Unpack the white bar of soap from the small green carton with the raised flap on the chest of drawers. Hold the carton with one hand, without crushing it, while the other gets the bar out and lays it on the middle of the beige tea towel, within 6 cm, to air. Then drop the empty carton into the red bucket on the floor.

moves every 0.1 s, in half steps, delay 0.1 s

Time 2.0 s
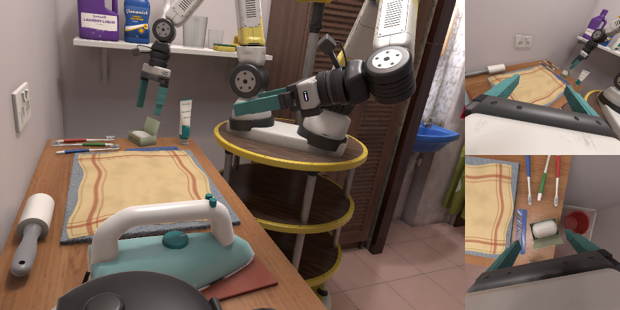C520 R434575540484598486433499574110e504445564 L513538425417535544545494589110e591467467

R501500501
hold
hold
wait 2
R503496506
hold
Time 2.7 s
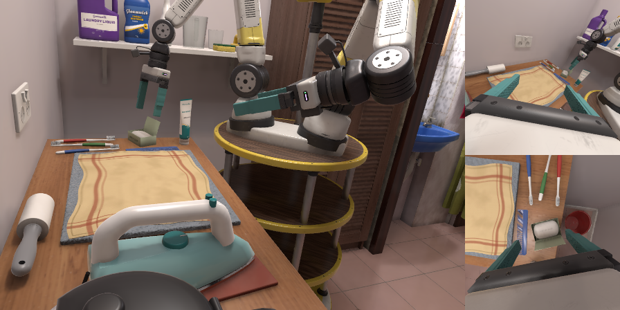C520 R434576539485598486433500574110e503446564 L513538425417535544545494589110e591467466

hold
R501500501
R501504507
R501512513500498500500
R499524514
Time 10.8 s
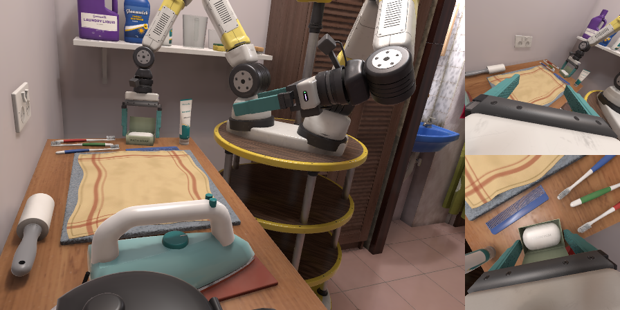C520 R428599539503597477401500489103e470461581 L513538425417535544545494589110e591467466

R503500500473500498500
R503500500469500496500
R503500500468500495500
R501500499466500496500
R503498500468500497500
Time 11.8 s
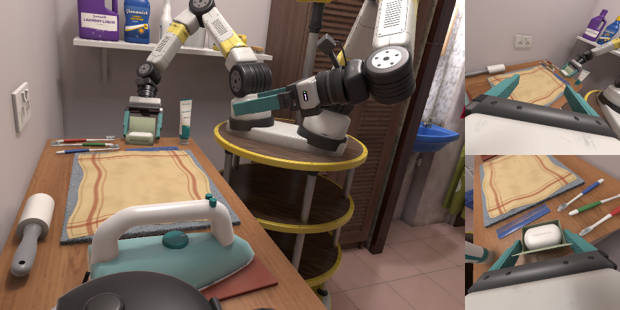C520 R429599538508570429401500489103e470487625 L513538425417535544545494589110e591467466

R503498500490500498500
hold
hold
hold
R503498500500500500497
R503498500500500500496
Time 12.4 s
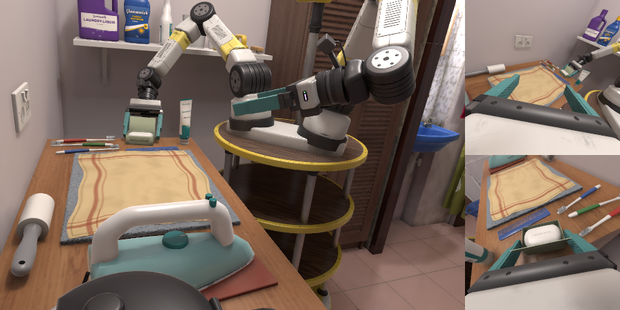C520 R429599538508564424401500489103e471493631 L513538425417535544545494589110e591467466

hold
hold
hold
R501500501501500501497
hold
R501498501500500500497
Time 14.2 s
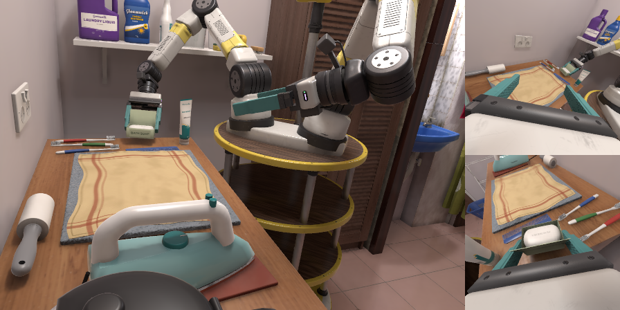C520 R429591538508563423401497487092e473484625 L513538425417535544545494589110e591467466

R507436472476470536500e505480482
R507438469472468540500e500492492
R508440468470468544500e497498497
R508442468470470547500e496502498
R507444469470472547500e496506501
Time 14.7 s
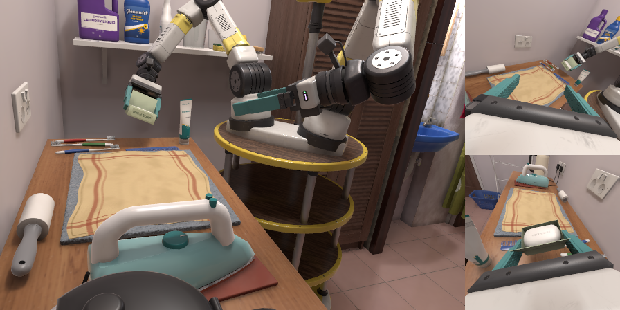C520 R430575531511550414413463468092e475478620 L513538425417535544545494589110e591467466

R507444469470474547500e494510505
R510446469468476548500e493514510
R508446471468478548500e491518511
R507448469467482550500e491520514
R507450469467484550500e489526518
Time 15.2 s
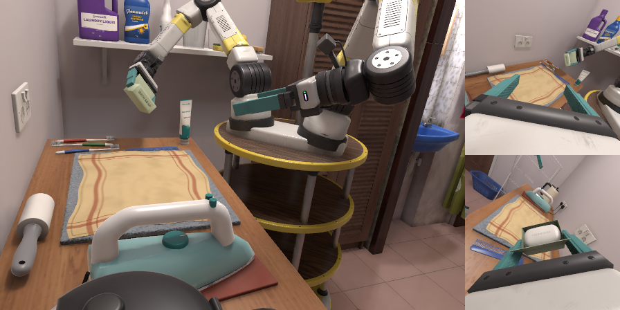C520 R431559521516528405454417468092e474480621 L513538425417535544545494589110e591467466

R508450471467486550500e488534522
R508450471467488550500e485530516
R508452471466492551500e482516501
R508456471467494553500e476506486
R507456472467496553500e475500479
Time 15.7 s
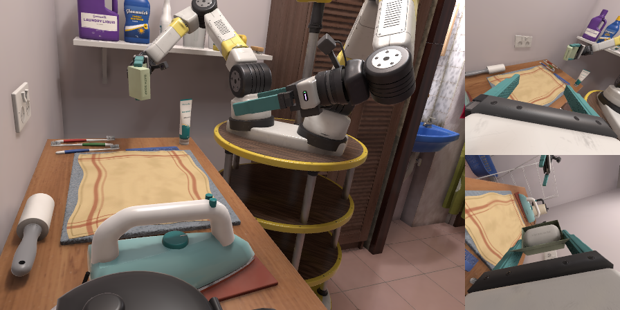C520 R433546512519507402503400494092e471486625 L513538425417535544545494589110e591467466

R507456472466500551500e474512489
R507460472466502551500e474538510
R508460473466504551500
R508460473464506550500
R507462472464508550500
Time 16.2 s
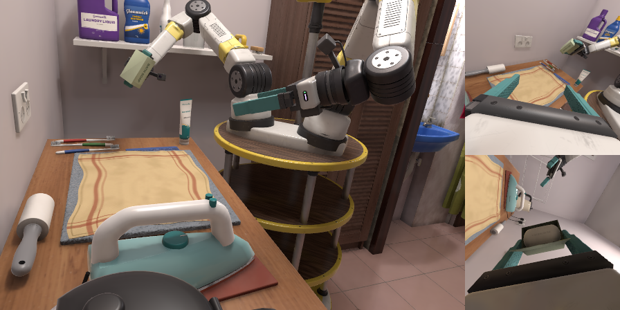C520 R434534503521486403550417524092e464493625 L513538425417535544545494589110e591467466

R507464472464512550500
R508466473466514548500
R507468475466516548500
R507468475464518547500
R507470475466520543500
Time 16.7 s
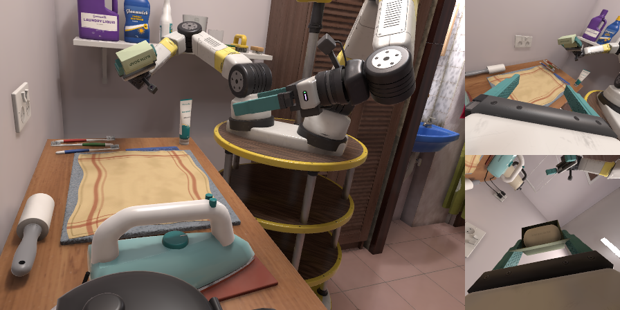C520 R435525495523465409584461537092e456515630 L513538425417535544545494589110e591467466

R508472476469518540500
R508480485476514530500e475574488
R505488490485510519500e486554491
R503492497
R503496500499502501500
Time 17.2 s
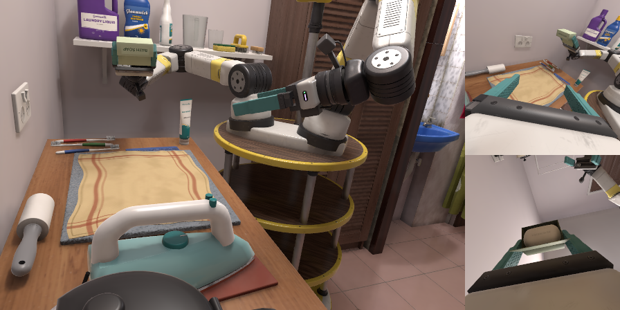C520 R436519489524450417596499529092e448536628 L512538425417535544545494589110e591467466

hold
hold
hold
hold
hold
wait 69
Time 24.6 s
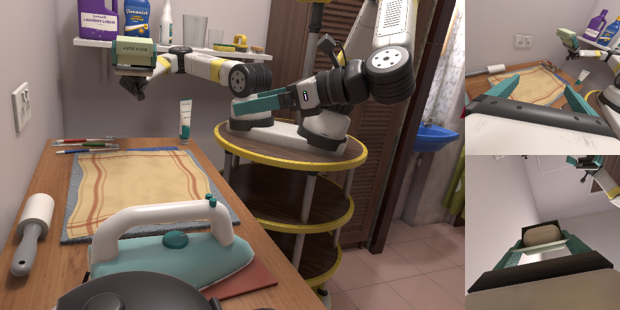C520 R436519489524450417596500528092e448537628 L513538425417535544545494589110e591467466

hold
hold
hold
hold
hold
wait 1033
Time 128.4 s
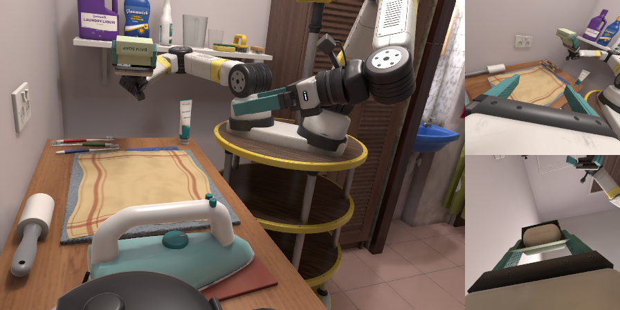C520 R436519489524450417596500528092e448537628 L513538425417535544545494589110e591467466

hold
hold
hold
hold
hold
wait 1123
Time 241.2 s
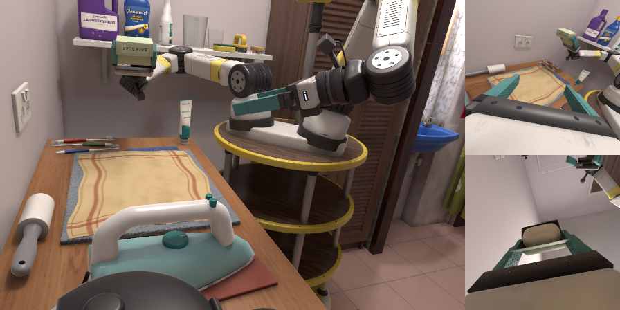C520 R436519489524450417596500528092e448537628 L513538425417535544545494589110e591467466

hold
hold
hold
hold
hold
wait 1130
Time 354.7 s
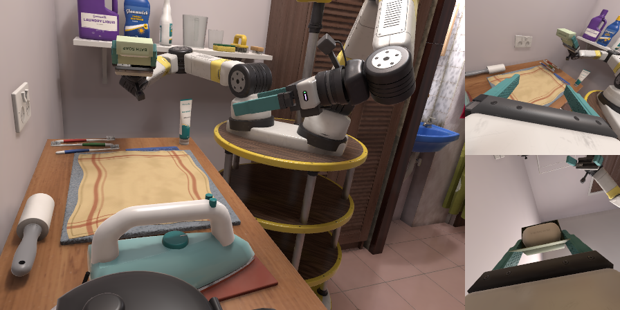C520 R436519489524450417596500528092e448537628 L513538425417535544545494589110e591467466

hold
hold
hold
hold
hold
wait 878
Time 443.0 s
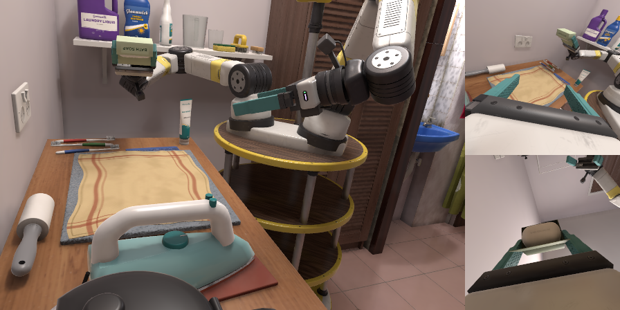C520 R436519489524450417596500528092e448537628 L513538425417535544545494589110e591467466

hold
hold
hold
hold
hold
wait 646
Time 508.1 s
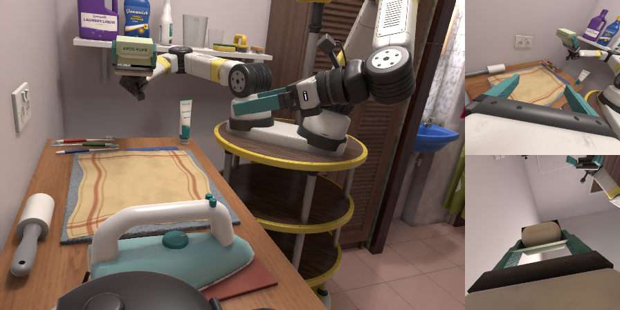C520 R436519489524450417596500528092e448537628 L513538425417535544545494589110e591467466

hold
hold
hold
hold
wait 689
R504500502506496495500 L498498504493504501500
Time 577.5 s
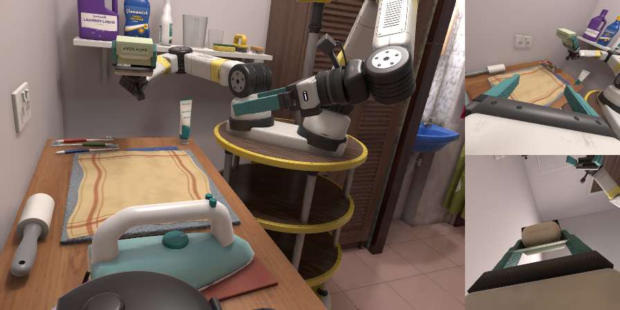C520 R436519489524450417596500528092e448537628 L513538425417535544545494589110e591467466

R504502499513492488500 L494498508484508504496
R507506496524488475500 L485496514473516509500
R510508493534484466500 L478494518463522510494
R512510492538480462500 L474494519457524513500
R510512493541480459500 L474494519454526512500
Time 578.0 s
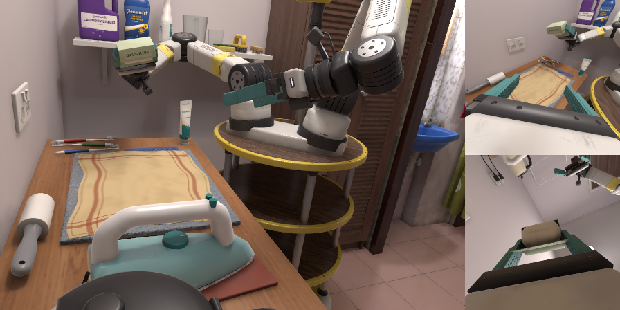C520 R437521488524464410589472535092e451523628 L508537428421540546556518581107e590466468

R510514493543484458500 L472494520454528512500
R510516493543488458500 L474494522456528514500
R510518493544492456500 L474496522457528513500
R510518496543494455500 L474496522457530513500
R510520496543496455500 L472496523458532514500
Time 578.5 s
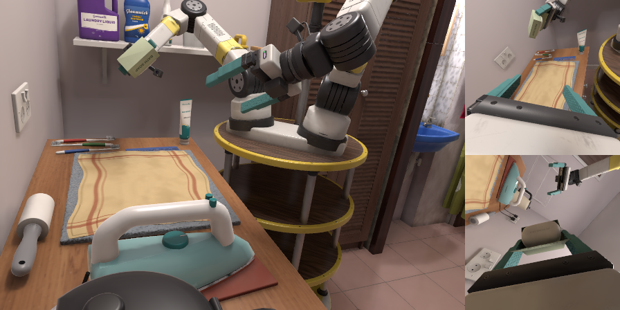C520 R439526486526492404563426523092e460492620 L500536434428551547569555547104e587463471

R510520493543500455500 L471498522460534513500
R510522493543504455500 L474500522460534513500
R510524496541506456500 L474500522461534514500
R510524499541510456500 L472498523461536514500
R509526497543512458500 L471500524463536513500
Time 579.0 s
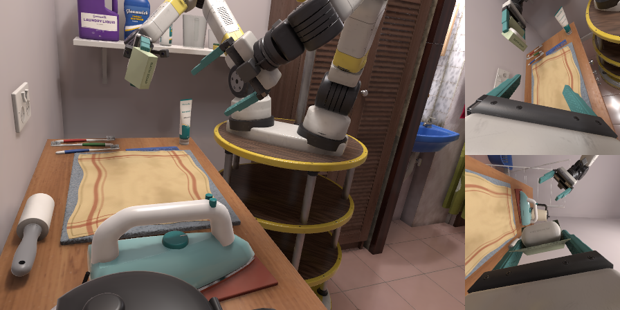C520 R441532485526517405529405491092e470469603 L492536439435559548569573503104e583462473

R509528497543516458500 L471502524464538514500
R509528497543520458500 L472502523464538514500
R511530498541522459500 L474502524466538513500
R510530499541524459500 L474502524467540514500
R508532500541528462500 L472504526468542513500
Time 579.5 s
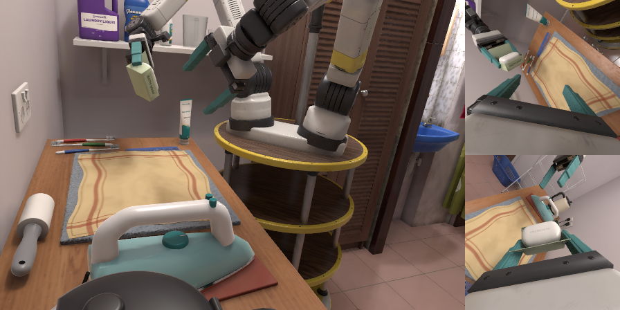C520 R443541483523546414480416449092e482454583 L483537446446569548548572450104e579462474

R508532500541530465500 L472504526468542513500
R508534500539534466500 L472504526470542514500
R508534500539536466500 L471506524473542515500
R508536500539538469500 L472506526473544515500
R507536502538540470500 L472506526471544513500
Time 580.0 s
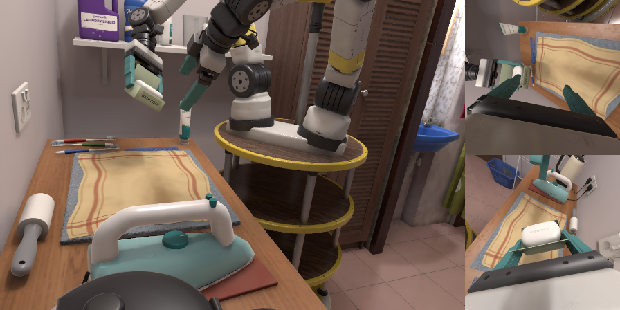C520 R444551483519570431438454437092e489450571 L474539453456576548510557419104e572464473

R508536503538544473500 L472506526474544513500
R508538503536546477500 L471508527477546513500
R508538500535544479500 L471510527477548513500
R507534502532542481500 L472510529478548512500
R506524503523532487500 L471510527478548512500
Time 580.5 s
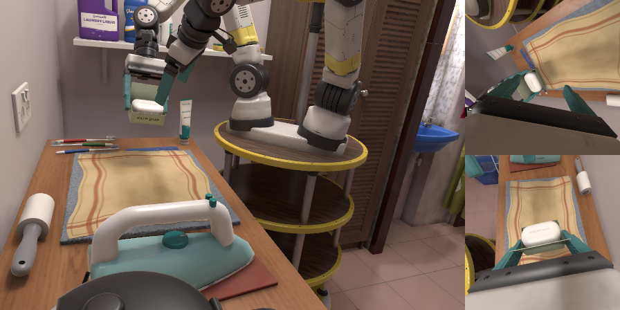C520 R446563483513586451409491460092e488450566 L466542460467582546464535413104e564467472

R506514503516522491500 L471510527480548513500
L472510529481548512500
R504500502 L472512529483550513500
R503498503500500500500 L472514529484550512500
L472514529485550511500
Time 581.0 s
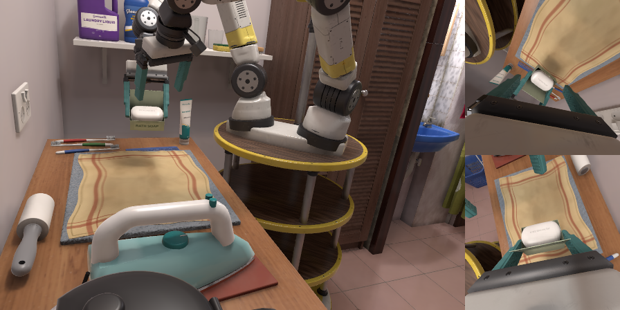C520 R446566483512590459404500472092e485451564 L457545468478587544424514436104e554473471

L472512529485548511500
L475512526488544511500
L482508519491534508500
L490504512494520505500
L498500507497510503500
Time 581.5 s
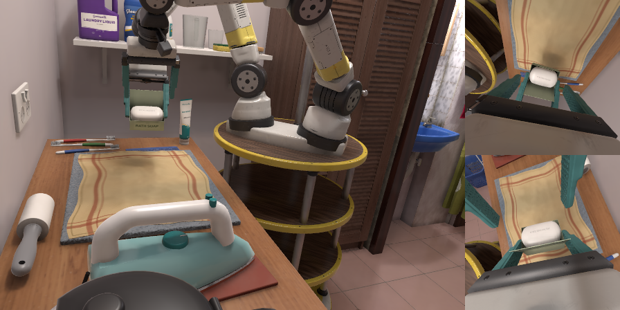C520 R446566483512590459404500472092e485451564 L450549474488590541405501470104e543479472

hold
hold
L503500500
hold
L504498502
hold
